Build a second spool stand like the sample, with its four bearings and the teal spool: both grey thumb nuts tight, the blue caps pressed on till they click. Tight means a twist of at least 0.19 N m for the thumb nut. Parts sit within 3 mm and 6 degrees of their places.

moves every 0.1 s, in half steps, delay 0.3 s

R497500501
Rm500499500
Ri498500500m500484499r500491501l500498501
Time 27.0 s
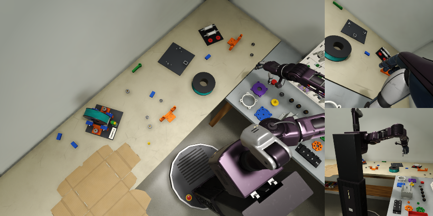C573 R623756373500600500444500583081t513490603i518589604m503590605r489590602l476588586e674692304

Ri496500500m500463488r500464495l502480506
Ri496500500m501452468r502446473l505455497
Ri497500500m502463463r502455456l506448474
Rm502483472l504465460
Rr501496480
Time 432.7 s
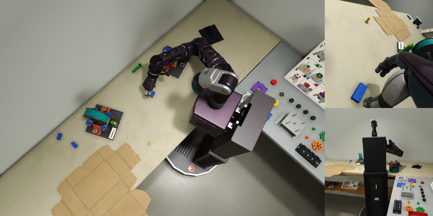C573 R481809373500600500451501413051t513508605i520571605m506571605r492534555l482533550e549773424

R500524500
R499546502
R498556499
R498552499499500502500
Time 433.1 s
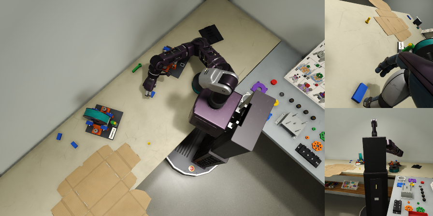C573 R482810373500600500451501413051t513508605i520571605m506571605r492534555l482533550e549773424

R498546499
R501536498
R501520498
hold
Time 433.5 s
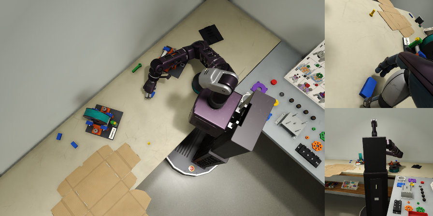C573 R481821374500600500451500413051t513508605i520571605m506571605r492534555l482533550e550777422

hold
R499498497
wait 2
Rt500505500i500495500m500495500
hold
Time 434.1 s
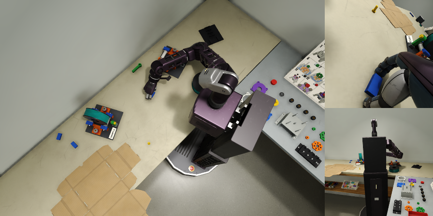C573 R481825374500600500451500413051t513508605i520571605m506571605r492534555l482533550e551779421

Rm500495500
Rt500504500i500495500m500495500
Rt500504500i500495500m500495500
Rt500504500i500495500m500495500
Rt500499500i500494500m500495500
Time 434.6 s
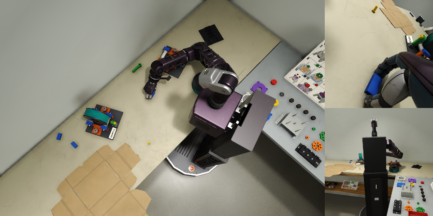C573 R481825374500600500451500413042t513512605i520567606m506567605r492534555l482533550e551779421

Rt500508499i500496499m500497499l500500499
Rt501518496i499493498m499494497r500500498l501500498
Rt502527493i499491497m499491496
Ri499490498r500500497l501500498
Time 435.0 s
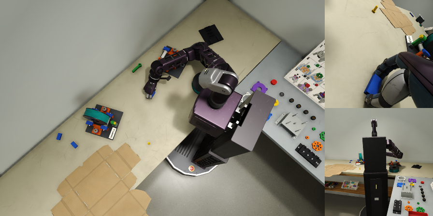C573 R481825374500600500451500413037t513513605i520562606m506562605r492534555l482533550e551779421

Ri499487497m500488497l501500498
Rr500500498
Rr500500498l500500498
hold
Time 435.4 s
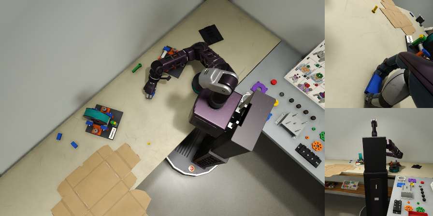C573 R481825374500600500451500413034t513516604i520562605m505562605r492534553l482533548e551779421

Rr500500498l500500498
R501484498
R502454501r500500498l500501498
R508436513500510500500
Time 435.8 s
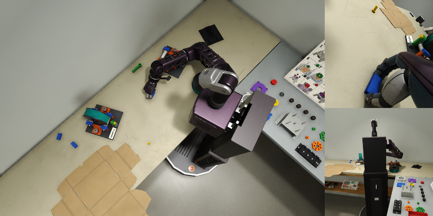C573 R481825374500600500451500413034t513516604i520562605m506562605r492534551l482533546e551779421

R521438530500524500500
R532452545501534498500
R538466551500536500500r500501499l500501499
R537476553500538500500
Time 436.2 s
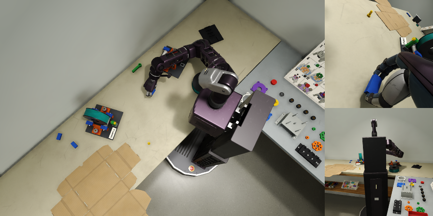C573 R482815376499600500447500415034t513516604i520562605m506562605r492533549l482534544e552776423

R535480552500538500500
R534482551500538500500
R535482552500536500500r499501499
R535482552500538500500
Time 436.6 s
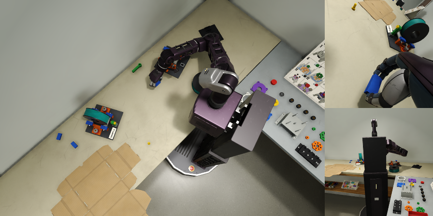C573 R489809385500600500428500430034t513516604i520562605m506562605r492534548l482534543e565770429

R535482552500538500500
R535486552501538498500
R535490552501536498500
R535496552500536500500
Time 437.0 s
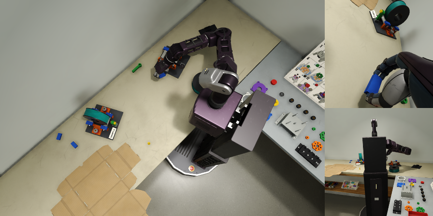C573 R497805398499600500411499455034t513516604i520562605m506562605r491535547l482535543e578762432

R535502552500538500500
R535506552500538500500
R535508552500538500500
R534510551500538500500
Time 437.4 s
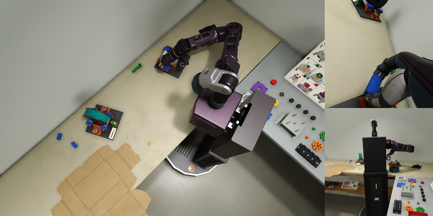C573 R504803408500600500403500477034t513516604i520562605m506562605r491535547l482535543e590753432

R535510552501538498500
R534510551501536498500
R535510552503536499500
R531510547502534501500
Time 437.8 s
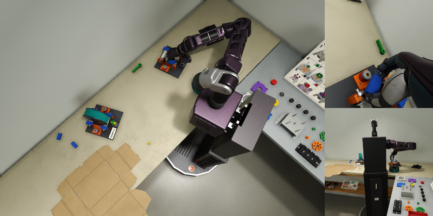C573 R512805420500600500400500508034t513516604i520562605m506562605r491535547l482535543e598743431

R529508543500532500500
R523506537500528500500
R519506529500522500500
R513504520501516498500
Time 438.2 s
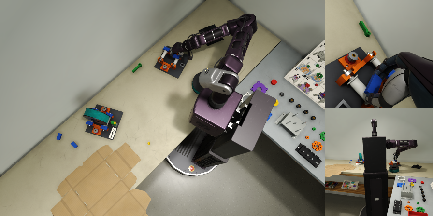C573 R519807431500600500406499533034t513516604i520562605m506562605r491535547l482535543e601735430

R506502509
hold
hold
R499500497500500500500
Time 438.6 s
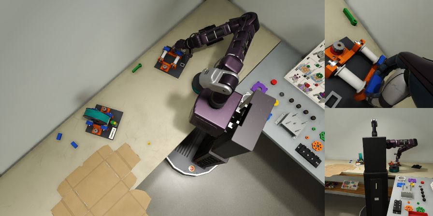C573 R523808437500600500411500545034t513516604i520562605m506562605r491535547l482535543e603732430

R499504502490500501500
R499508504481500500500t503524493i498487497r500501500
R498510506477500502500
R496508507479500503500
R497508505482502502500
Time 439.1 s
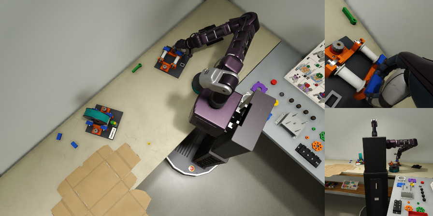C573 R523809437500600498411501546034t513516604i520562605m506562605r491535547l482535543e603732430

R499508502
R500508500
R499506497
R499504497
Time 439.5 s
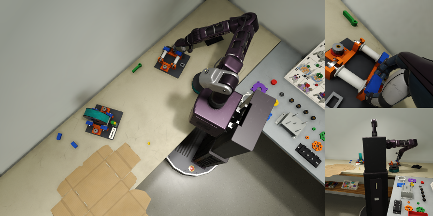C573 R523811438499598483412507546034t514516604i520562605m506562605r491536547l482535543e602733430

hold
hold
R501500496
R500500493
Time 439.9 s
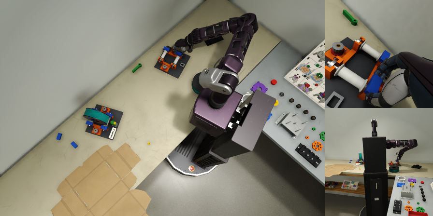C573 R523812438499598482412507546034t514516604i520562605m506562605r491536547l482535543e602734430

R501500491t501524494
R501500491503500499500
R500500493508500498500
R500502493516500498500
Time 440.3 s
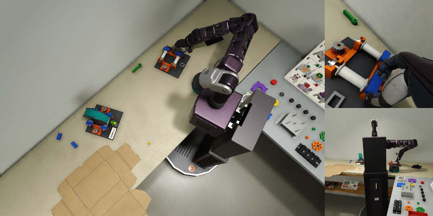C573 R523812438499598482412507546034t514516604i520562605m506562605r491536547l482535543e602734430

R500502493518500498500
R500502493521500497500
R500504493519500496500
R499506494516500498500
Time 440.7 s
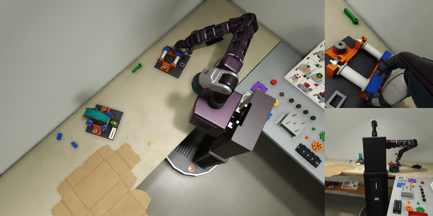C573 R523813437499599487412505547034t513516604i520562605m506562605r491536547l482535543e602734430

R499506497
R500506500503500499500
R498500499500500500500
R499500497
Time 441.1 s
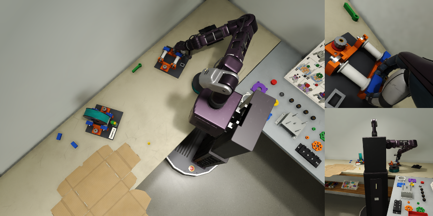C573 R523813437501600499412501547034t513516604i520562605m506562605r491536547l482535543e602735430

hold
hold
hold
hold
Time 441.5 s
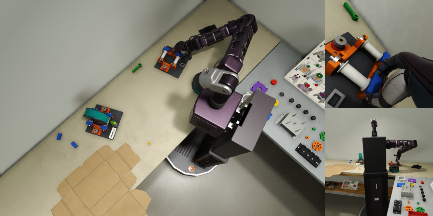C573 R523813437501600502412500547034t513516604i520562605m506562605r491536547l482535543e602735430

R501488498503500499500
R500476500506500499500
R498478499
hold
hold
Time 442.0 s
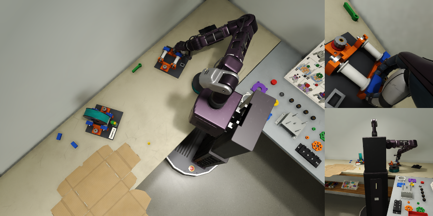C573 R523812437501600502412500547034t513516604i520562605m506562605r491536547l482535543e602735430

hold
hold
R498500499497500501500
R499502502486498500500
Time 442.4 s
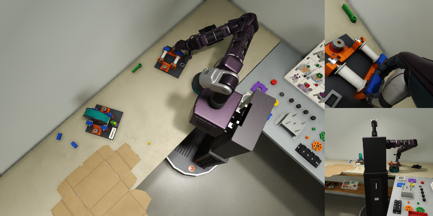C573 R523809437501600504412499547034t513516604i520562605m506562605r491536547l482535543e602733430

R499506509474498500500
R498506511473500501500
R497506508477500502500
R498506503486500503500
R498506499496500502500
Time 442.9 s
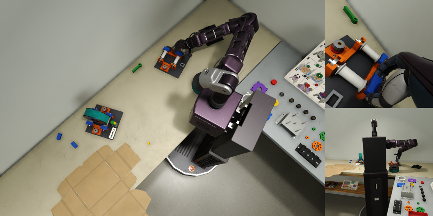C573 R523810437501600494411504546034t513516604i520562605m506562605r491536547l482535543e602733430

R499506497
R499506497
hold
hold
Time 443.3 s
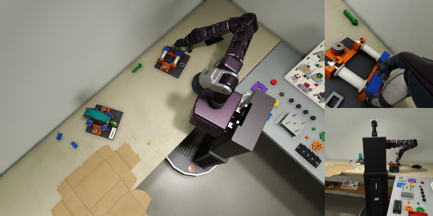C573 R523811438500599483411507546034t513516604i520562605m506562605r491536547l482535543e602734430

R501498496
R500498493
R501500491
R501500491
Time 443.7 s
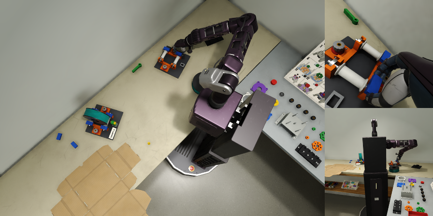C573 R523812438500599484411507546034t513516604i520562605m506562605r491536547l482535543e602734430

R500500493508500498500
R499502490516500498500
R499502490518500498500
R499502490519500496500
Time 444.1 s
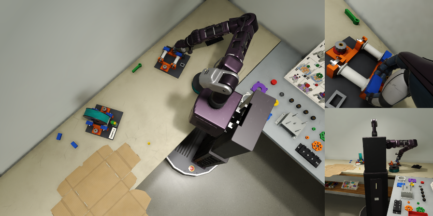C573 R523812437500599484411507546034t513516604i520562605m506562605r491536547l482535543e602734430

R500504493519500496500
R499504494517500499500
R499504497510500499500
R498502499
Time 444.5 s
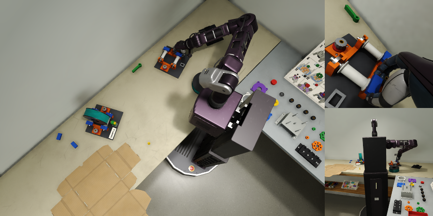C573 R523813437501600496411503546034t513516604i520562605m505562605r491536547l482535543e602735430

R498502499
hold
hold
R498504499
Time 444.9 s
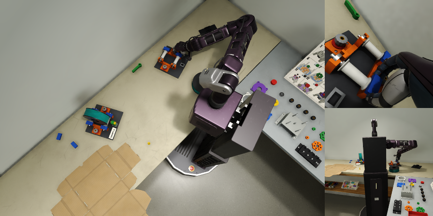C573 R523813437502600504411500546034t513516604i520562605m506562605r491536547l482535543e601737430

R498508499
R498510499
R498514499
R500514500
Ri499488498m499488496
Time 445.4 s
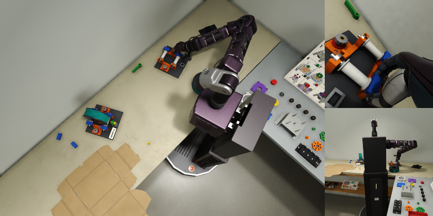C573 R523814437502600504411500546034t513516604i520561605m506562605r491536547l482535543e601737430

R498500499
hold
hold
hold
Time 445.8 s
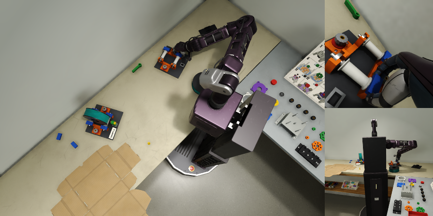C573 R523814437502600504411500546033t512515604i520561605m505561605r491536547l482535543e601737430

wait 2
R499500497
R499498497t502523494i499489498m500489497
R499498497t502522495m500490497
R499496497i499490498
Rt502521495
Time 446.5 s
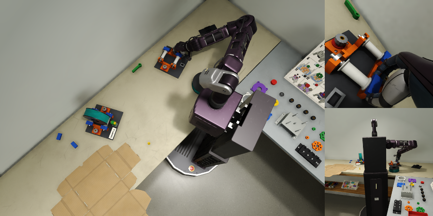C573 R523814437502600504411500546034t512515604i520561605m505561605r491536547l482535543e601737430

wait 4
Rt501510498i500495499m500495498
R498496499t500501500i500499500m500499500
R499480497t500498500i500502500m500502500
R499458497t500496500i500504500m500504500
R499440497t500493500i500508500m500508500r500500501l500500501
R499440497t500495500i500506500m500506500r500499504l500499503
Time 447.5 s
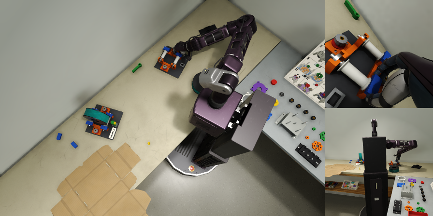C573 R523813437502600504411500546036t512514605i520562606m505563605r491536547l482535543e601737430

R499460497r500499503
Rr500499505l501499505
Rt500501500r500500503
Rr500501503l501499503
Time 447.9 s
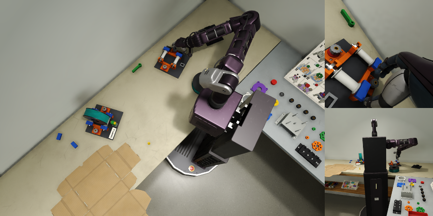C573 R523802436502600504411500546048t512508605i520569606m505569605r491535549l481534545e603729430

Rr500500502
R498488499t500498500i500502500m500502500l500500501
R498470499t500498500l500500501
R499454497r500499501
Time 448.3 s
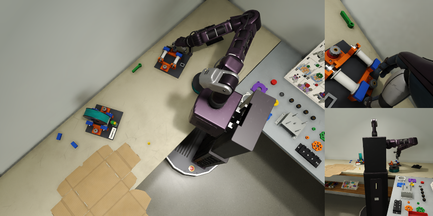C573 R523801436502600504411500546048t512509605i520569606m505570605r491535553l482533549e603728429

R499444497
R499442497
R499446497
R499460497
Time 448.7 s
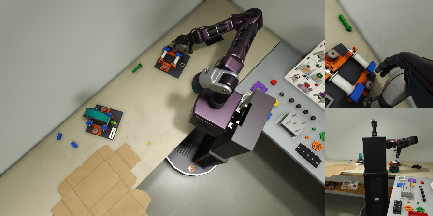C573 R523795436502600504411500546051t512508605i520571606m505571605r491534555l482533550e604724429

hold
hold
hold
R498500499
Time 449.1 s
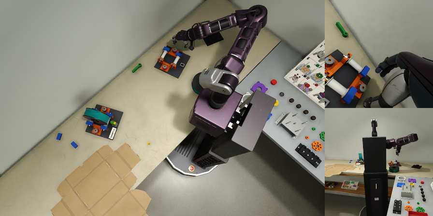C573 R523786436502600504411500546051t512508605i520571606m505571605r492534555l482533550e605716426

hold
R497498498
hold
R497500501
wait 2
